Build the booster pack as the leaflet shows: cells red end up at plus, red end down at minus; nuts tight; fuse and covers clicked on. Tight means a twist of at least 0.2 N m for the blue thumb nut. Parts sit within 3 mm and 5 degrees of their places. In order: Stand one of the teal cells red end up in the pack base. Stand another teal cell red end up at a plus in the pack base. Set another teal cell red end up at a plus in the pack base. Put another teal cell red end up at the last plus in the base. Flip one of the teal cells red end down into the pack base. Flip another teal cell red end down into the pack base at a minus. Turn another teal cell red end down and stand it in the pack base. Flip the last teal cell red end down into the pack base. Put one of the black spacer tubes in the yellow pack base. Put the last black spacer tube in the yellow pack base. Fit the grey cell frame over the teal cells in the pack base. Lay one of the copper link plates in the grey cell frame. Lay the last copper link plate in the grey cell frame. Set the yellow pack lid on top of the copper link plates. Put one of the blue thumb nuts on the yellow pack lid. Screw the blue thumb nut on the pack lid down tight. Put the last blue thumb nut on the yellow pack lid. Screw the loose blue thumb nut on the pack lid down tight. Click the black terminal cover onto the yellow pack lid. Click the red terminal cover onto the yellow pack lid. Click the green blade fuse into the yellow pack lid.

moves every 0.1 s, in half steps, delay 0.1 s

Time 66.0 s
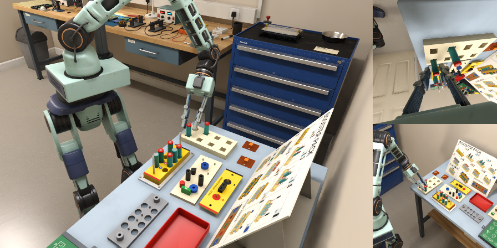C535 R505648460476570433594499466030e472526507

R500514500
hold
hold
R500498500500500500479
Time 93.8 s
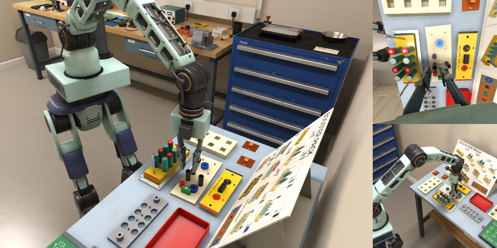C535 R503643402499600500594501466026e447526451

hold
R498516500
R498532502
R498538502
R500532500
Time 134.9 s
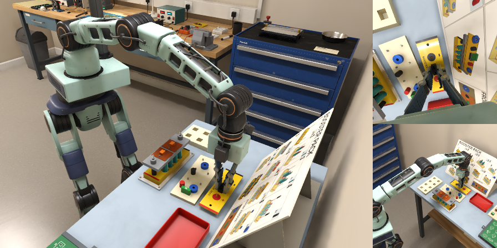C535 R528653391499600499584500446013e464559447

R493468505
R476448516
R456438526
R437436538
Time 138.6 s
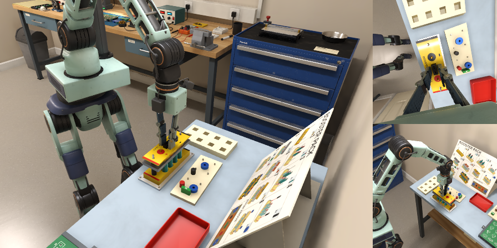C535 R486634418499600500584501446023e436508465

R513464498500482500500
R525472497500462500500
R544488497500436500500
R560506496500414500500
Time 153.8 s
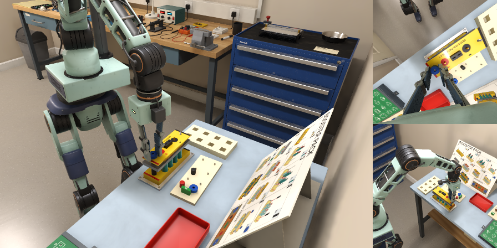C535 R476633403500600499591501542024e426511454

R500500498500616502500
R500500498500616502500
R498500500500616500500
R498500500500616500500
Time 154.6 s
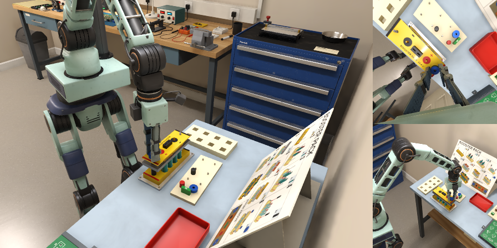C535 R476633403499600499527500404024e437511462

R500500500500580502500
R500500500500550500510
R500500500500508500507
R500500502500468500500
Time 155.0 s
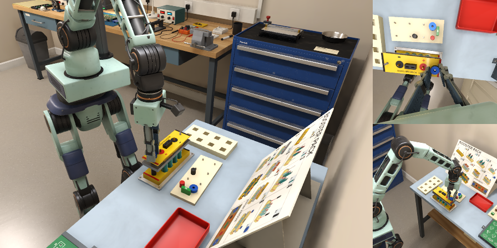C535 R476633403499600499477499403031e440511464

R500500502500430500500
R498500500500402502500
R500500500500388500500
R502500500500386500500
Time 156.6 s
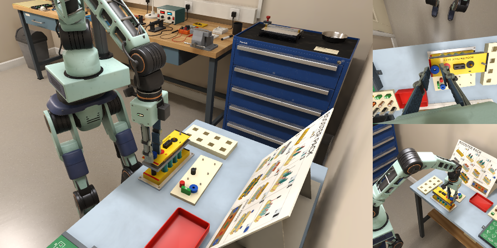C535 R476633403500600499509501600032e418514447

R500500500500386500500
R500502500500384500500
R500500500500382500500e470522469
R500500500500386500500
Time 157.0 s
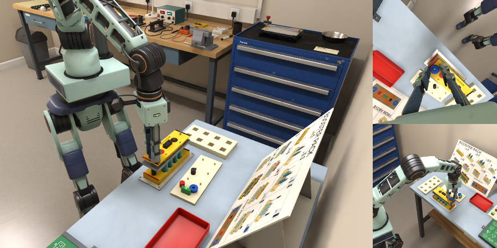C535 R476633403500600499438501578032e412517442

R500500500500386500500
R502502500500386500500
R500502500500388502500
R500500500500394502500
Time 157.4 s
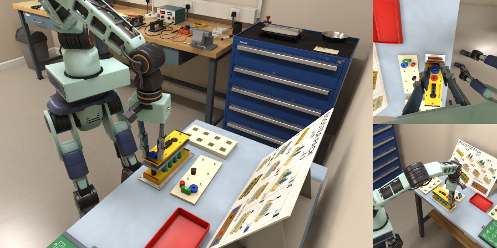C535 R477633403500600499400500505032e406522437

R500500500500418500500
R500500500500446500486e485518485
R500500500500474500500
hold
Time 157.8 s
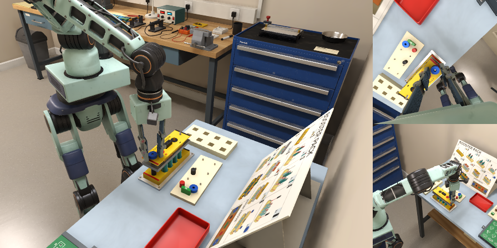C535 R476633403499600499412499452026e403526434

hold
R502500500500500500500
hold
R502500500500500500490
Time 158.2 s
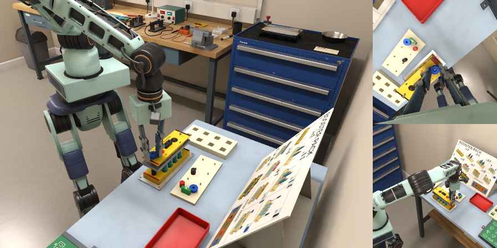C535 R476633403499600499413499451024e403526434

hold
hold
hold
hold
R500500502500520500500
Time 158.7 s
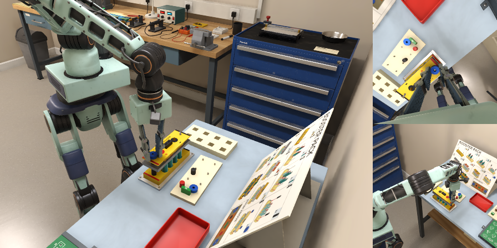C535 R476633403499600499413499451024e403526434

R500500502500544500500
R500500502500572500500
R500500502500596498500
R500500500500610498500
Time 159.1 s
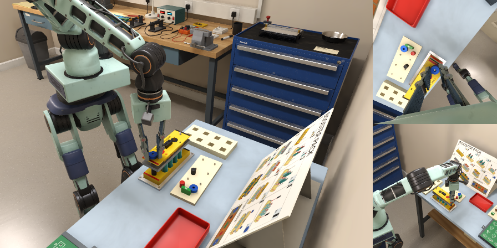C535 R476633403499600499401499490024e407522437

R500500500500614500500
R500500500500614500500
R500500500500616500500e524482523
R500500500500614500500
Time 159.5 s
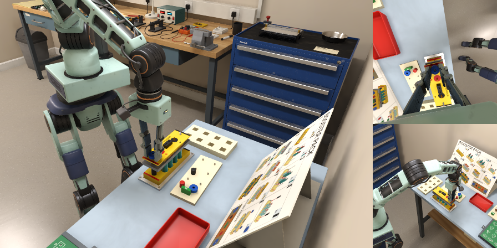C535 R476633403500600500427500568024e412517442

R500500500500618500500
R500500500500618500500
R500500500500614500500
R500500500500614500500
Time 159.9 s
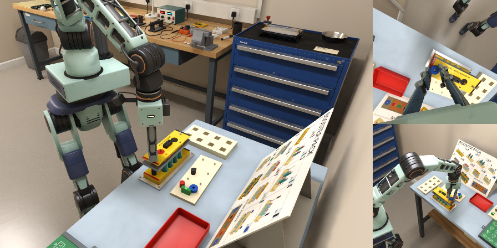C535 R476633403500600499506501600024e418513448

R500500500500614502500e525492519
R500500500500614500500
R500500500500614500500
R500500500500616500500
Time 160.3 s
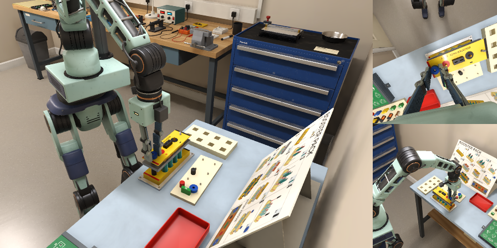C535 R476633403500600499586501551024e424512453

R500500500500614500500
R500500500500616500500
R500500500500614500500
R498500500500616500500
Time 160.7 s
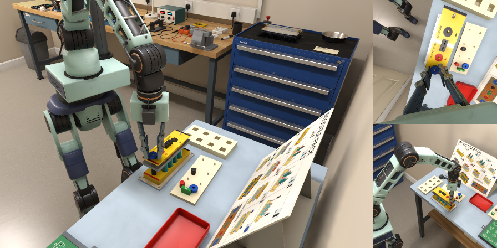C535 R476633403499600499598500479024e430511457

R498500500500618500500
R498500500500616502500e523500515
R500500500500614502500
R500500500500614500500
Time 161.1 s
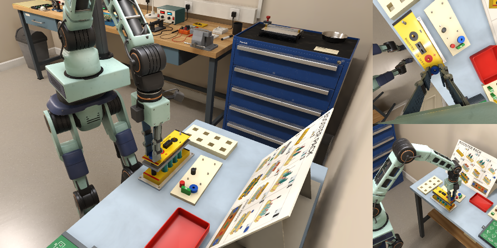C535 R476633403499600499537500407024e436510461

R500500500500606500500
R500500500500580500500
R500500500500550500510
R500500500500508500508
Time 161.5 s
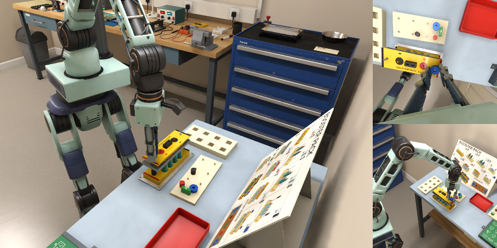C535 R476633403499600499480499402025e440511464

R500500500500468500500
R500500500500428500500
R498500500500402502500
R500500500500392500500
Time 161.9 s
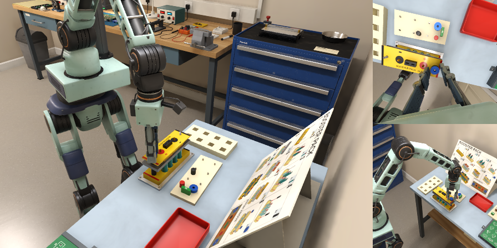C535 R476633403499600499523500403032e437511462

R500500500500388500500
R498500500500386500500
R500500500500384500500e468502475
R500500500500382500500
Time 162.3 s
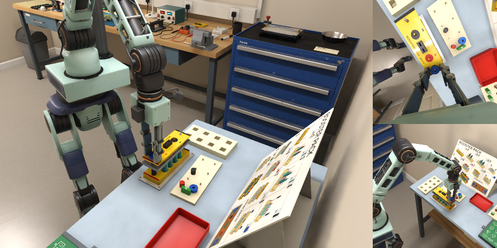C535 R476633403499600499583500444032e431510458

R500500500500384500500
R502500500502386500500
R500500500502386500500
R498502498500386500500
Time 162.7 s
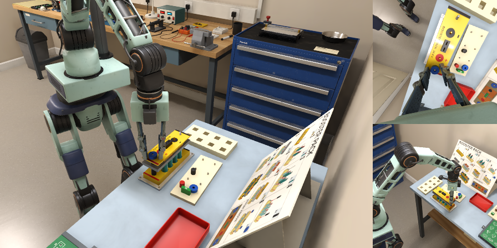C535 R476633403499600499593501538032e425511453

R500502500500384500500
R502500500500386500500
R500500500500386500500e467512473
R500500500500384500500
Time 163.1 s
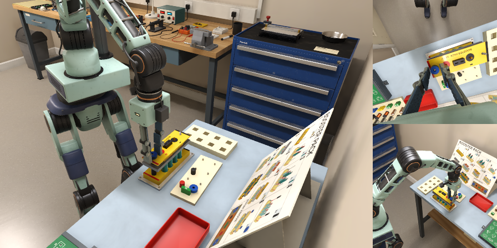C535 R476633403500600499540501591032e419513448

R500500500500386500500
R502500500500386500500
R500500500502384500500
R500500500500384500500
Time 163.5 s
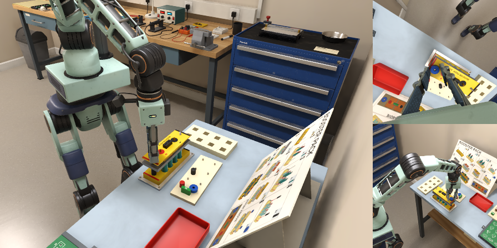C535 R476633403500600499457501590032e413517443

R500502500500386500500
R500500502500384500500
R500500500500386500500e471526472
R500500500500388500500
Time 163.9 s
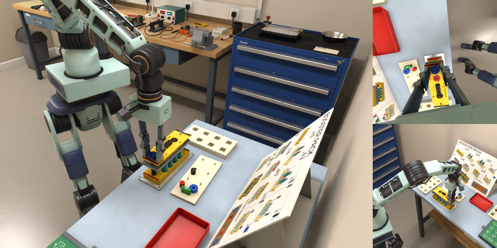C535 R476633403500600499403500526032e407521438

R500502500500394500500
R500500500500418500500
R500500500500446500485
R500500500500472500500
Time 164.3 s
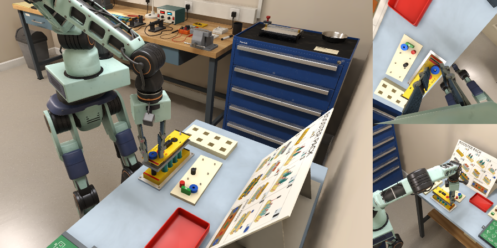C535 R476633403499600499409499458032e403525434

hold
hold
hold
hold
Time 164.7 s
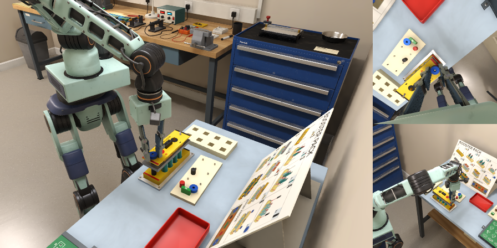C535 R476633403499600499413499451024e403526434

R500500500500500500490
hold
hold
hold
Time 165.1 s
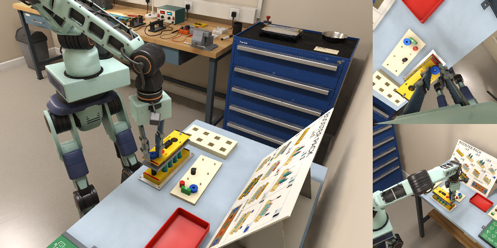C535 R476633403499600499413499451024e403526434

hold
R500500500500520500500
R500500500500544500500
R500500500500572500500
R500500502500596500500e519482516
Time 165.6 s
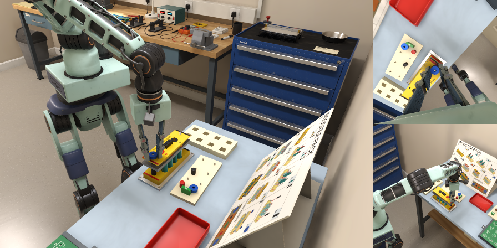C535 R476633403499600499402499481024e405523436

R500500502500610500500
R500500502500614500500
R502500500500616500500
R502500500500616500500
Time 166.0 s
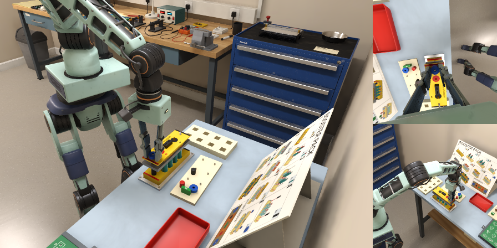C535 R476633403500600500420500560024e411518441

R502500500500616500500
R502500500500616500500
R502500500500616500500e524486521
R500500500500614500500
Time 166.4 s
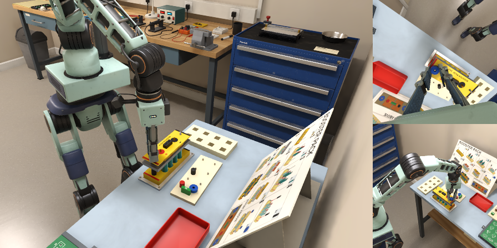C535 R476633403500600499495501600024e417514446

R500500500500614500500
R500500500500616500500
R500500500500614500500
R500500500500616500500
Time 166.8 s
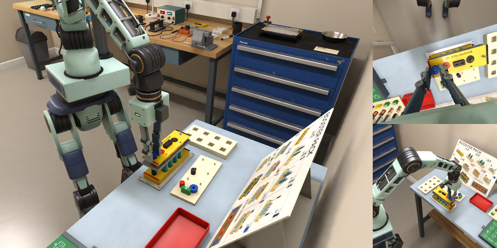C535 R476633403500600499573501569024e423512451

R500500500500614500500
R500500500500616500500
R500500498500614500500e523500515
R500500498500616500500
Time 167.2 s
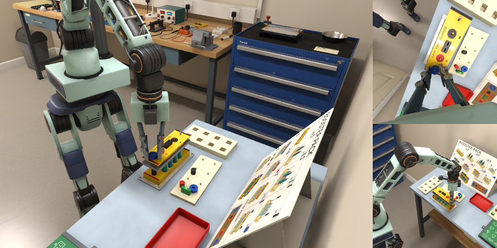C535 R476633403499600499599501489024e429511456

R498500498500616500500
R498500500500616500500
R498500500500614500500
R498500500500614502500
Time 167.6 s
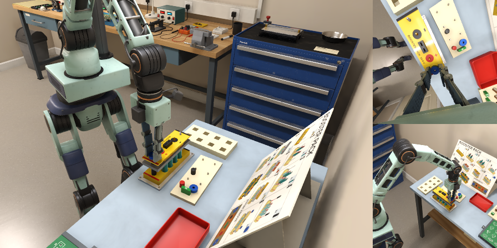C535 R476633403499600499556500417024e434511460

R500500500500612502500
R500500500500606502500
R500500500500580500500
R500500500500550500510e505502503
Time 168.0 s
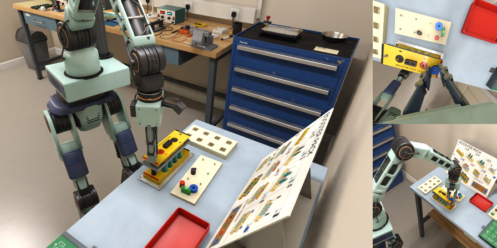C535 R476633403499600500480499402024e440511464

R500500500500508500508
R500500500500468500500
R498500500500430500500
R500500500500404500500
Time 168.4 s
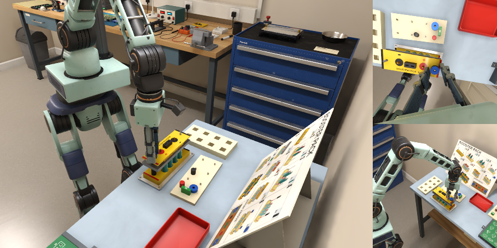C535 R476633403499600500502500400032e438511463

R500500500500390500500
R500500500500384500500
R500500500500386500500
R500500500500384500500
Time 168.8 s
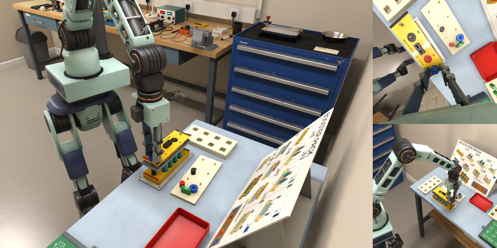C535 R476633403499600499577500436032e433511459

R500500500500386500500
R500500500500388500500e470502476
R500500500500386500500
R500502500500388500500
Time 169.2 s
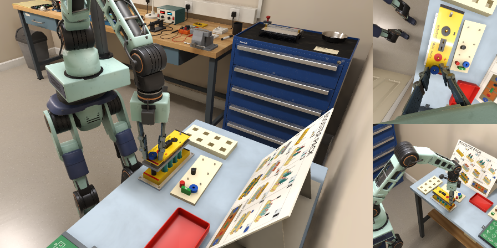C535 R476633403499600499599501516032e427511454

R500502500500386500500
R500500500502386500500
R500500500502386500500
R500500500500384500500
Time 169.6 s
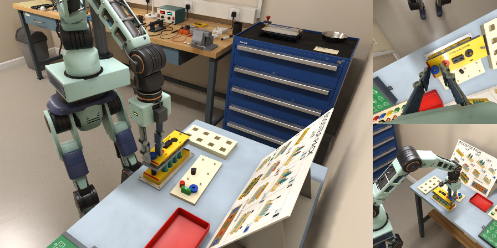C535 R476633403500600499552501585032e421513450

R500500500500386500500e468512475
R500500500500388500500
R500500500500386500500
R500500500500384500500
